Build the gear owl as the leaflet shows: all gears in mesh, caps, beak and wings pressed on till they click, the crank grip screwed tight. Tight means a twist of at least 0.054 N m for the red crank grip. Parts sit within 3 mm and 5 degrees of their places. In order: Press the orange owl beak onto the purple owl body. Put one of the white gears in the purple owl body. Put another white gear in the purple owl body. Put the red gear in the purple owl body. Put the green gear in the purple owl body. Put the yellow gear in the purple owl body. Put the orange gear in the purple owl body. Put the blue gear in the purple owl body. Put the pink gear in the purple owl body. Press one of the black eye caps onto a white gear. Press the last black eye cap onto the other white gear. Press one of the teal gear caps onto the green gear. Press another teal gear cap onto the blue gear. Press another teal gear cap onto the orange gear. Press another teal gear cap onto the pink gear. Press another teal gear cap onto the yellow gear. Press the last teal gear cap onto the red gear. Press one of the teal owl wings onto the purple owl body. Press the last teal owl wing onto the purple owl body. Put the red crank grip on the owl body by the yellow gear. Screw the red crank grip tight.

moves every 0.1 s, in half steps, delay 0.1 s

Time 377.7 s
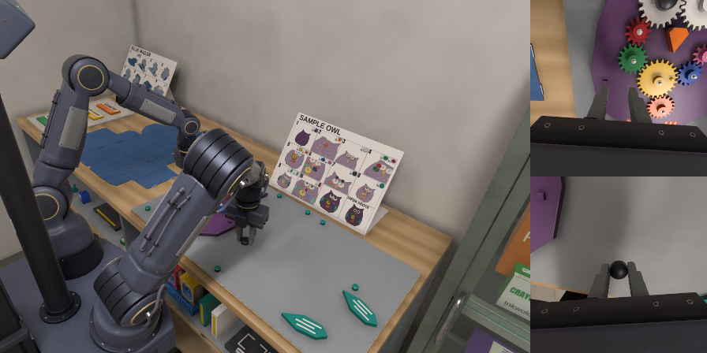C533 R497680445500600500592500462026e487577381 L445679508502600501574500433029e390575473

R485498619 L403500453
R485498615 L407502453
R487498615 L410514456
R487500615 L418528459
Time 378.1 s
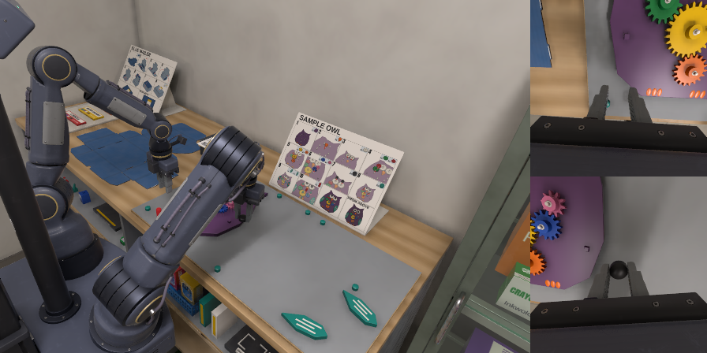C533 R495679470499600500592500462026e490585400 L425679498501600501574500433029e374569468

R487500617 L443540472
R485500615 L470544485
R487500619 L489534493
R488502611 L496514498
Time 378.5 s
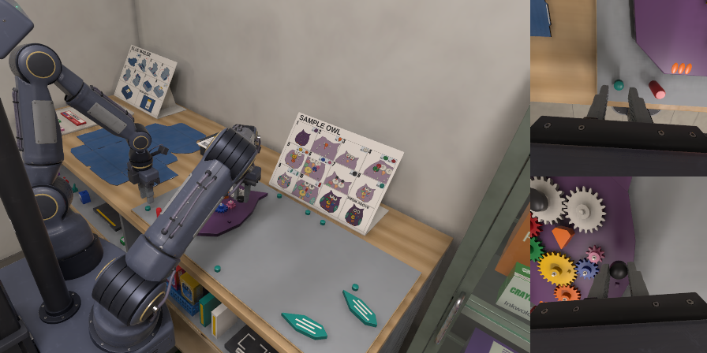C533 R492680494499600499592500462026e487596420 L413687492501600500574500433029e369569467

R488512589 L498504498
R494522558 L498500498
R499520528
R501512510
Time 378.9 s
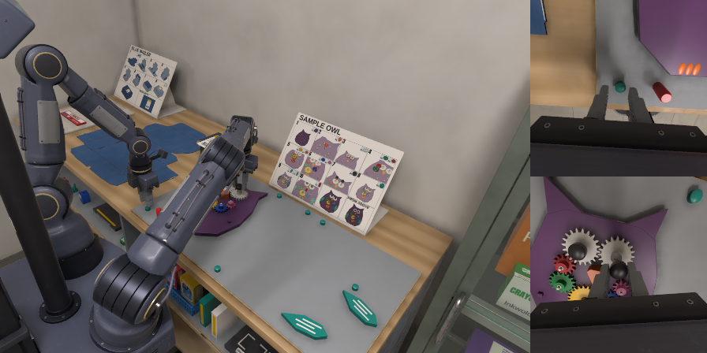C533 R489682513500600500592500462026e480610436 L413689492501600500574500433029e370569467

hold
hold
hold
hold
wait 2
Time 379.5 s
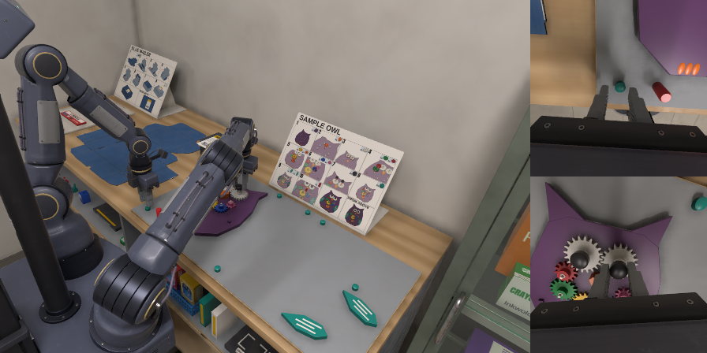C533 R489684515500600500592500462026e480612438 L413689492501600500574500433029e370569467

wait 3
R501498494 L502498496
hold
L502498496
hold
hold
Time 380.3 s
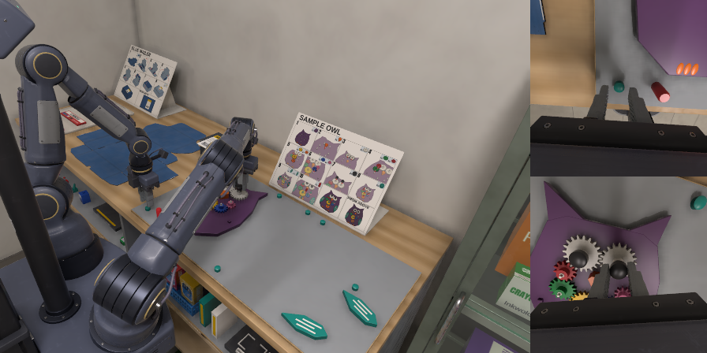C533 R490684514500600500592500462026e480612437 L413689492501600500574500433029e370569467

R498502498502498498500
R498506498504498498500
R498508498
R500512498
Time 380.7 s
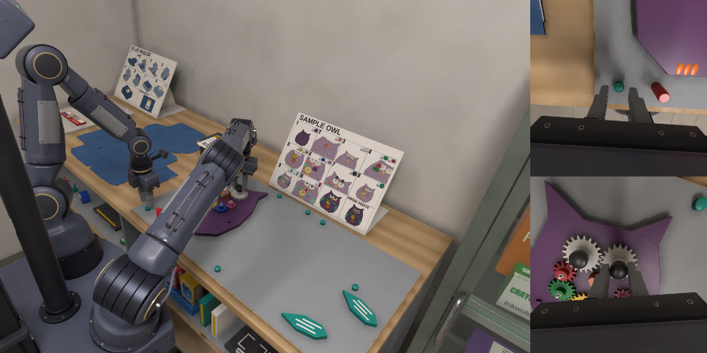C533 R489685514501600502593500462026e480611437 L413689492501600500574500433029e370569467

R500516500
R500516498
R500516498
R500520498500500498500 L500500498
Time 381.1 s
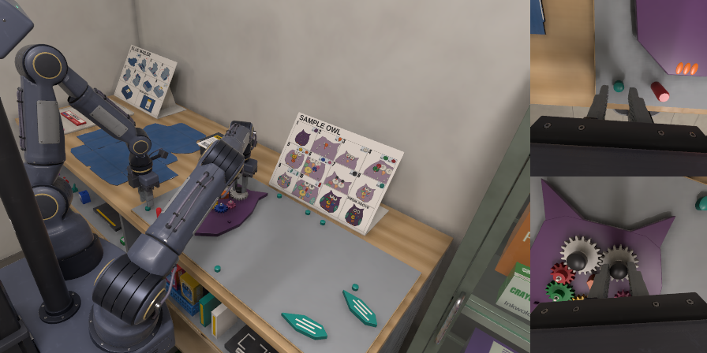C533 R489687514500600502593500462026e481612437 L413689492501600500574500433029e370569467

hold
R500518498
R500508498
R500496498
R500494498
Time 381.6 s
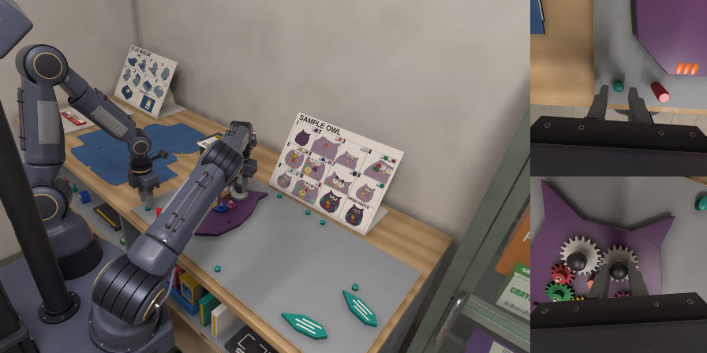C533 R489687514501600502593500462026e481612437 L413689492501600500574500433029e371569468

hold
hold
hold
hold
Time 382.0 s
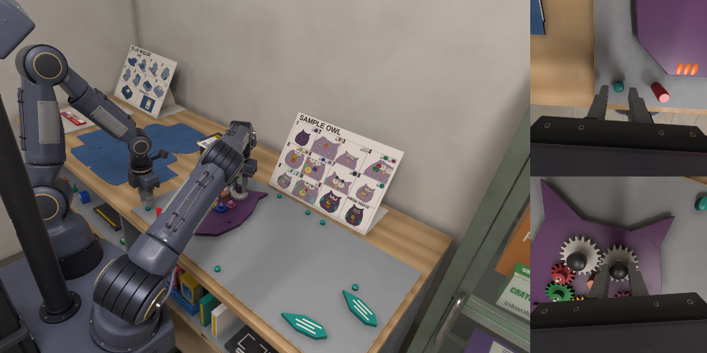C533 R489687514501600502593500462026e480612437 L413689492501600500574500433029e370569467

L498516496e526502503
L498530496500498502500e541506511
L498530496e539508514
L500520498e523508513
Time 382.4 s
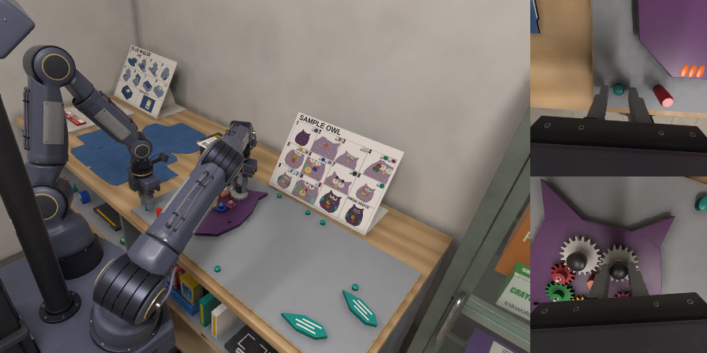C533 R489687515501600502593500462026e480611437 L413693492500600500575500433029e374569468

Le511504505
L500502498
hold
R500494498500500500510 L498500498500500500471
R500494498500500500508
hold
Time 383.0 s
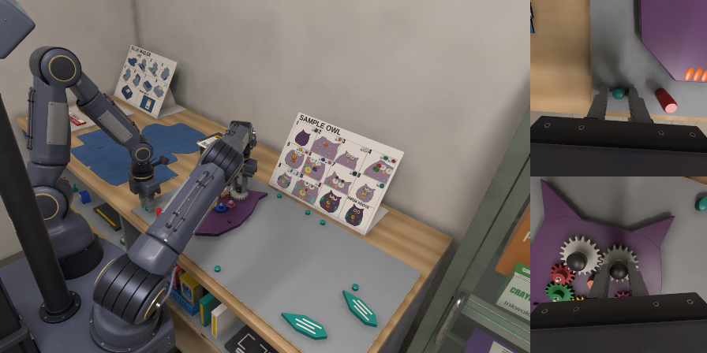C533 R489687515501600502593500462026e480611437 L413695492500600500575500434029e377570469

hold
hold
hold
R498498496 L500496498
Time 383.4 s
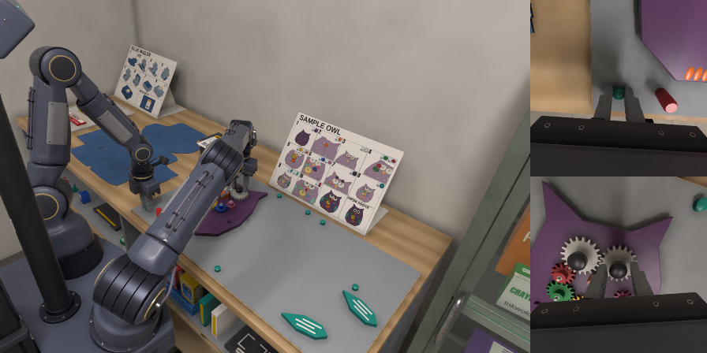C533 R490686515501600502593500462034e480611437 L413695492500600500575500434017e377570470

R498484496 L500486498
R503470494502500500496 L500474498
R519464476 L508454501
R540468452500500500500e535470458 L519440506
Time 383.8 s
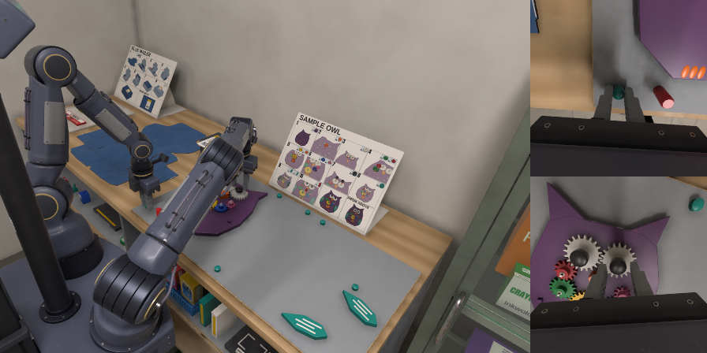C533 R490682514501600502593500462034e480610436 L413692492500600500575500434017e375570468

R560480428 L546438519
R572492417 L571448530
R578498410 L590468540
R576498412 L596486543
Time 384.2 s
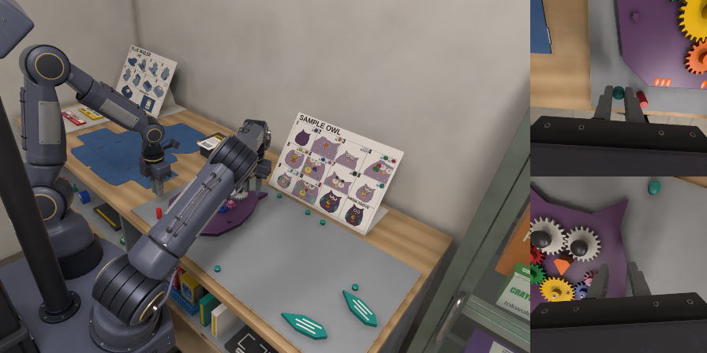C533 R503679500501600502593500462030e489602425 L424680497500600500575500433017e373569467

R576498412 L598496543
R576498410498500500500 L600498545
R574498412 L596500543
R574498412 L592502542
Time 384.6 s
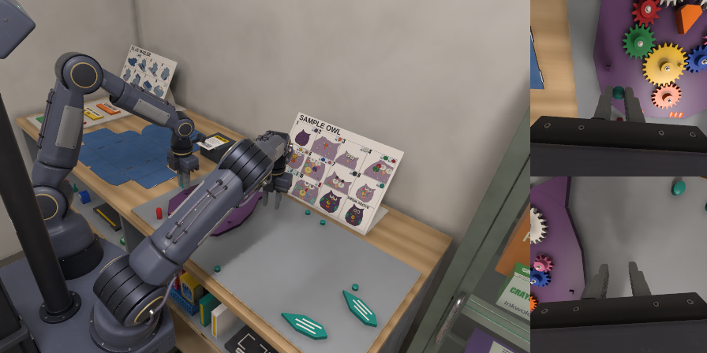C533 R519679482501600502593500463030e496596410 L445679507499600500575500433017e389574472

R574498412 L571514532
R574498410498500502500 L548524523
R574498412e526504445 L523522511
R574498414 L508510503
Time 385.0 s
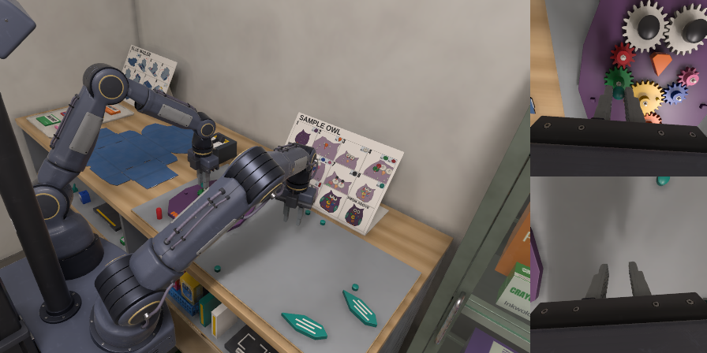C533 R535679463500600501593500463030e501594398 L458683513499600500575500434017e402581476

R576498412
R576498412
R574500414 L496500500
R574498414
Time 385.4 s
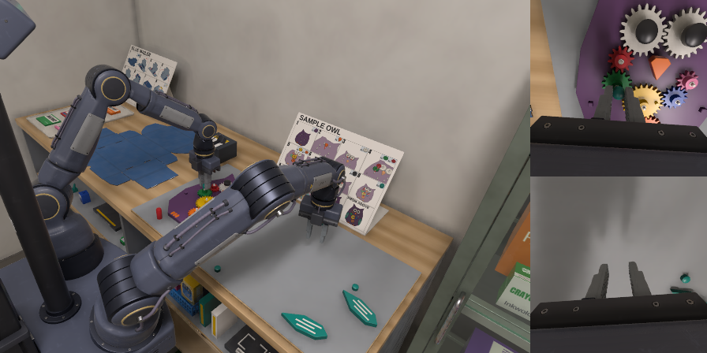C533 R551679446500600501593500463030e505594387 L459684513500600500575500433017e404582477

R574498412
R574502412
R574512414498500500500
R567524421
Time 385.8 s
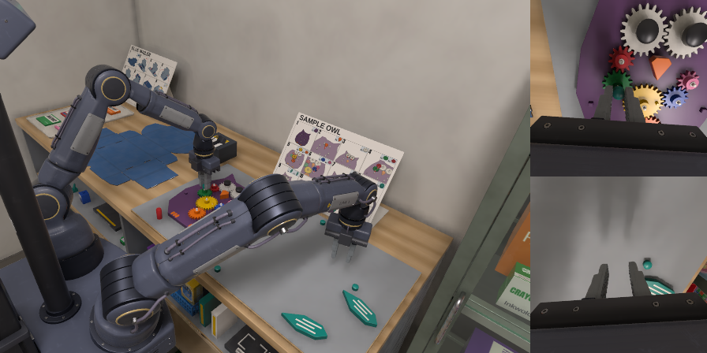C533 R567679427500600501593500463030e508597379 L459684513500600500575500433017e404582477

R548540445 L498498500
R523548470
R507536489
R500516496
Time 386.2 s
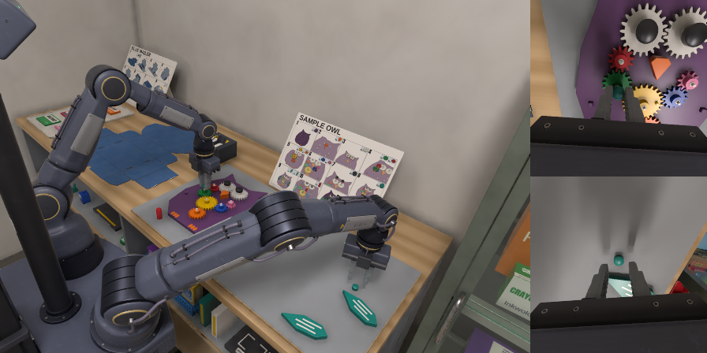C533 R576688417500600500593500463030e513603376 L459684513500600500575500433017e404582477

hold
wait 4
R496496504 L496500502
hold
hold
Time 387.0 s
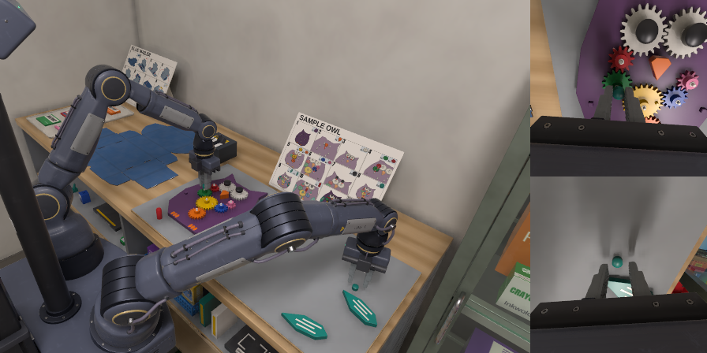C533 R576689417500600500593500463030e514604376 L459684513500600500575500433017e404582477

R496498500 L496498500
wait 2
L498502500
L496506500498500498500
L496510500
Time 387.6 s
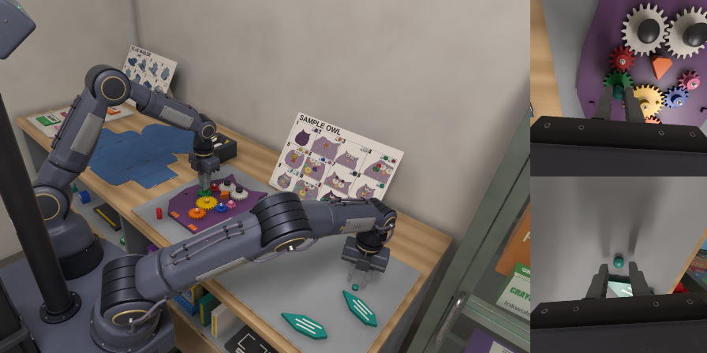C533 R576689418500600500593500463030e514604376 L458684513500600500575500433017e403582477

L496512502
L498514502
L498516500
L498514500
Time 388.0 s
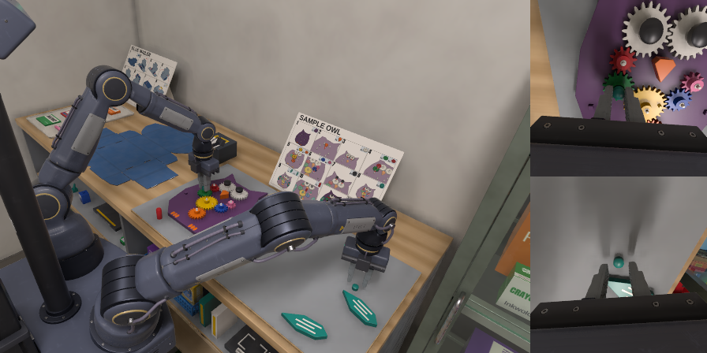C533 R576689418500600500593500463030e514604376 L458686513501600499575499433017e404583478

L498516500
hold
hold
L496506500
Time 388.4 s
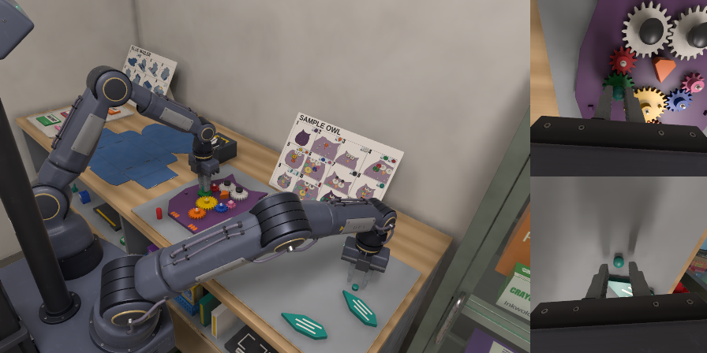C533 R576689418500600500593500463030e514604377 L458686513501600499575499433017e404583478

L496498498
L496496498
L496494498
hold
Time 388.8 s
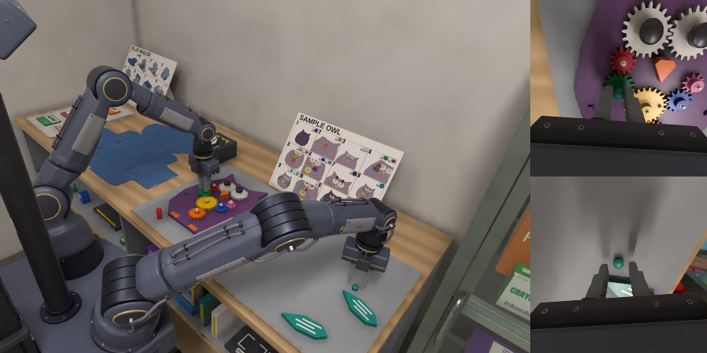C533 R576689418500600500593500463030e514604377 L458686513500600499575499433017e404583478

hold
hold
R498514500
R498530500
R498532500 L498494500
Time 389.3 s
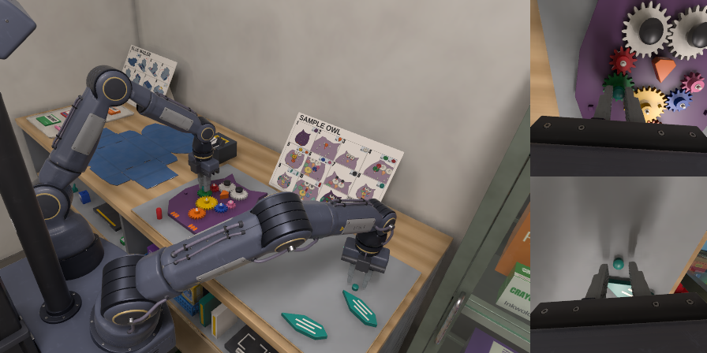C533 R576691418500600500593500463030e514604376 L458686513501600499575499433017e404583478

R498520500
hold
R496502498
hold
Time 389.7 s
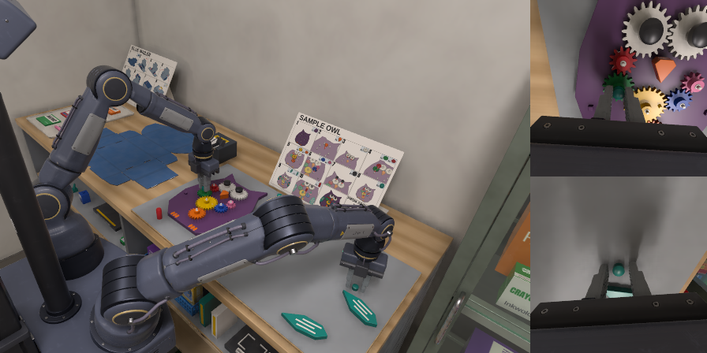C533 R576695418500600500593500463030e515606377 L458686513500600499575499433017e404583478

R498498500500500500471 L498494500500500500510
L498494500500500500508
hold
hold
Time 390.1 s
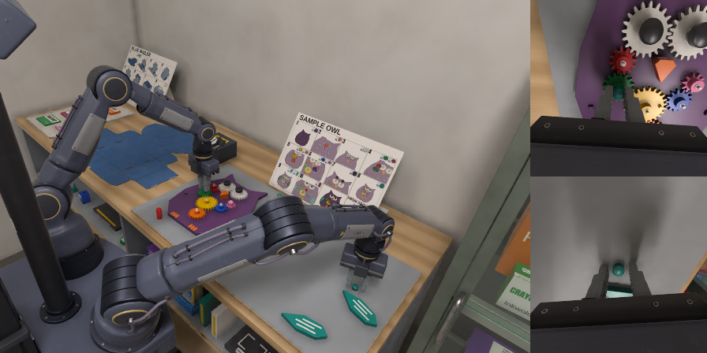C533 R576695418500600500593500463028e515606377 L458686513500600499575499433017e404583478

hold
hold
R498490500 L496494500
R496476500 L496478500
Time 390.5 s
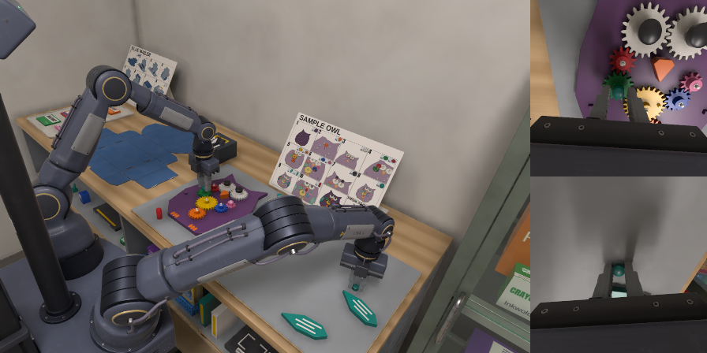C533 R576695418500600500593500463017e515606377 L458686513500600499575499433025e404583478

R492454503 L495460506502502498504
R483434510e485474494 L490446515505506494500
R463430526 L476448536509510493500
R434444547 L459460558509512491500
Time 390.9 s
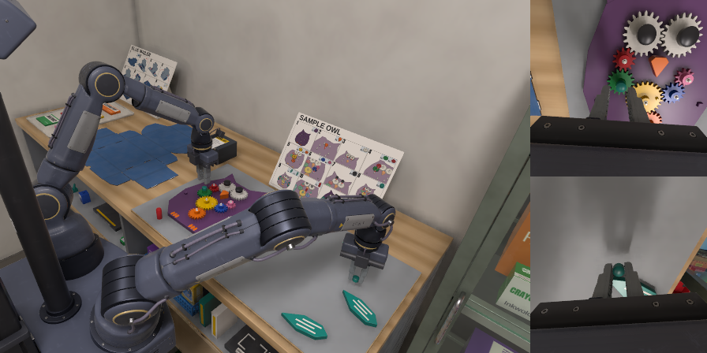C533 R574685419500600500593500463017e513603376 L457677515503600501573499431025e400580477

R415468563 L449478577509512489500
R408484568 L447490583511512489500
R408494566 L449496581511512489500
R406498568 L449498575509510489500
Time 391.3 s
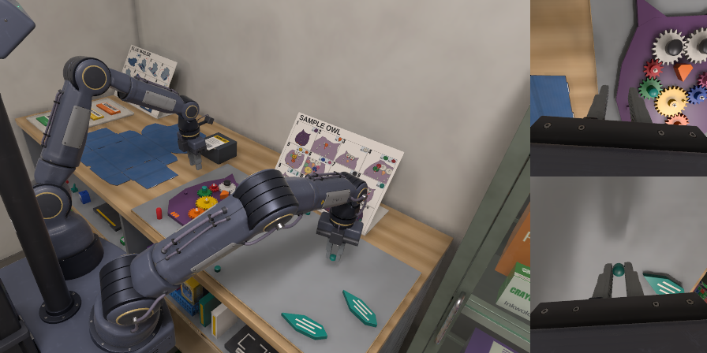C533 R557679432501600500593499463017e506594378 L447673531510599508566500425029e390578480

R406498568 L457498564507508491500
R408498566 L471498543507506495500
R408498568 L483498524504504496500
R408500566
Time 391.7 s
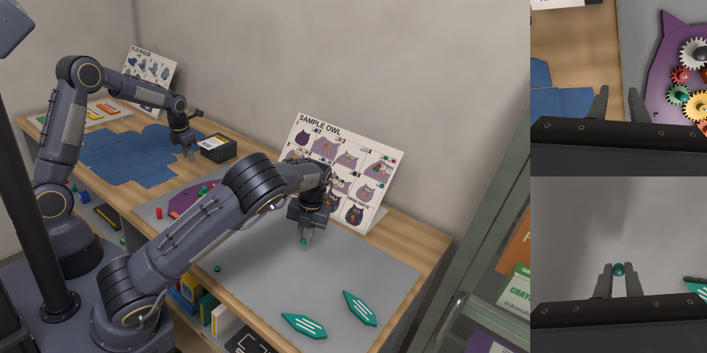C533 R538679446500600500593500463017e501589384 L440673543516598512562500422029e384579484

R406500568e486498537
R408500568e488500539
R410498566e485502545
R410498566
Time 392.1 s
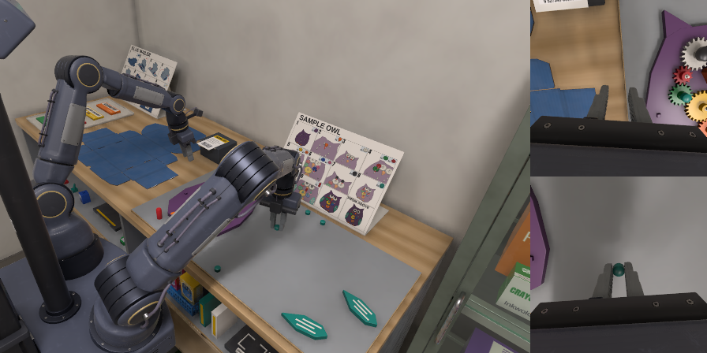C533 R519679460500600500593500462017e498588391 L440673543517598513562499421029e383579484

R408498566
R406498568
R408498566
R408498568
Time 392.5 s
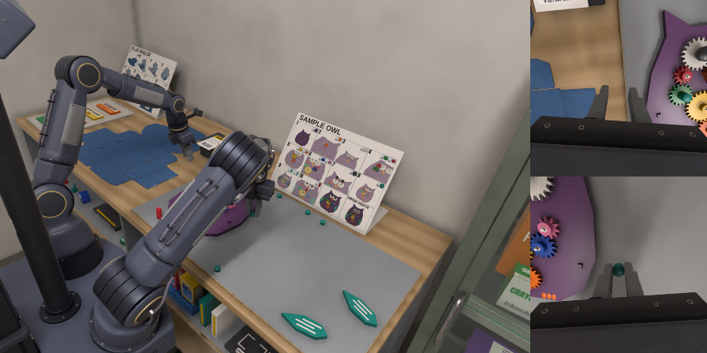C533 R500679475500600500593500463017e493588402 L440673543517598513562500421029e383579484

R408498566
R408500566
R421508556
R443520540
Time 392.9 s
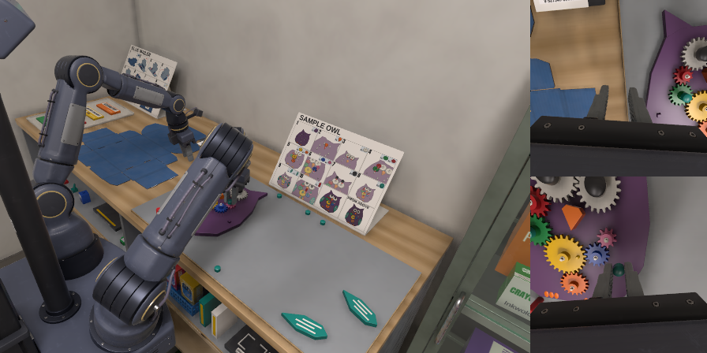C533 R481680489500600500593500463017e485590415 L439673543517598513562500421029e383579484

R465524524 L500498498
R487516509e502514514
R498506500
R500502496
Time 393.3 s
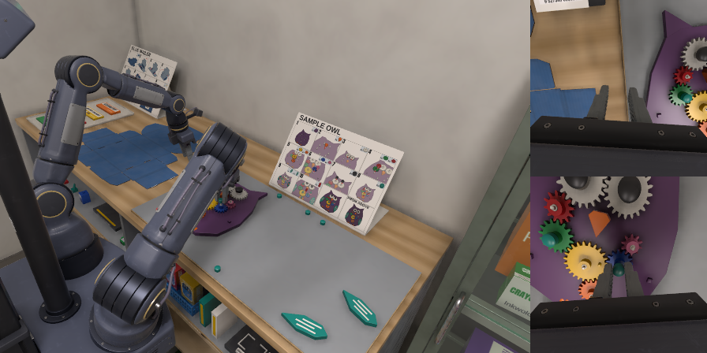C533 R475684493500600500593500463017e482594422 L439673543517598513562499421029e383579484

hold
hold
R500498498
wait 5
R500500496 L502498496
hold
hold
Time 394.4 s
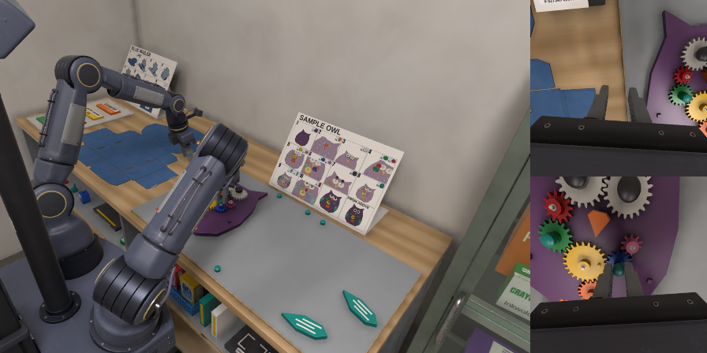C533 R475684493500600500593500463017e483594421 L440673543517598513562499421029e383579484

R500498496
hold
hold
R500502498502500498500
R500504498
